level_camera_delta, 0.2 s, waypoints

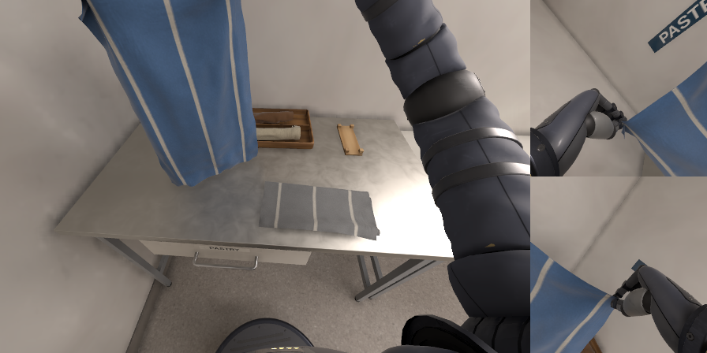R -58 45 548, -35 81 47, -48 -59 65, 0, tips 14 38 125, 17 51 125, 6 45 62, -10 43 56, -22 41 51. L -284 45 422, -19 81 56, 26 59 -76, 0, tips 13 -47 122, 22 -51 126, 3 -48 125, -13 -47 121, -27 -49 109. Base. Head -8 49. Camera 1438, 0 75 66, 100 0 0

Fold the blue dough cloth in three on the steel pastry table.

R495500515500500500500t504535483i506468483m500499501r500499501l501499501 L500500515500501500500t505476488i497518492m501506496r500499500l500500500 B486500500
